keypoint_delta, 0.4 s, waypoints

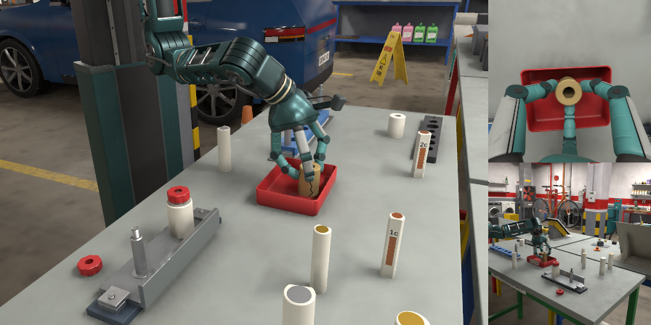R 113 346 698, 25 95 -19, -83 11 -55, 35, tips 0 -29 152, 23 13 151, -19 11 151. Base. Camera 1246, -1 42 91, 100 2 0

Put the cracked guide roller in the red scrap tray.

R500492500504499503496500498t500497499i502501500m498502500
